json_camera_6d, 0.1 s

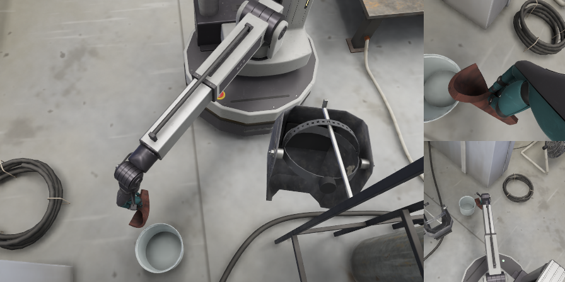R -266 238 1175, 44 45 78, -90 27 35, 0, tips 16 46 119, 23 57 122, 8 55 124, -12 48 120, -28 50 106. Camera 1433, 1 -39 -92
{"arm": {"position": [-0.266, 0.238, 1.175], "rotation": [0.052, 0.852, -0.520, -0.895, 0.271, 0.354], "gripper": 0.000, "thumb": [0.016, 0.046, 0.119], "index": [0.023, 0.057, 0.122], "middle": [0.008, 0.055, 0.124], "ring": [-0.012, 0.048, 0.120], "little": [-0.028, 0.050, 0.106]}}

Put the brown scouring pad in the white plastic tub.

{"arm": {"position": [-0.252, 0.266, 1.154], "rotation": [0.264, 0.808, -0.527, -0.894, 0.411, 0.181], "gripper": 0.000, "thumb": [0.021, 0.074, 0.101], "index": [0.020, 0.033, 0.112], "middle": [0.005, 0.040, 0.117], "ring": [-0.012, 0.048, 0.120], "little": [-0.028, 0.050, 0.106]}}
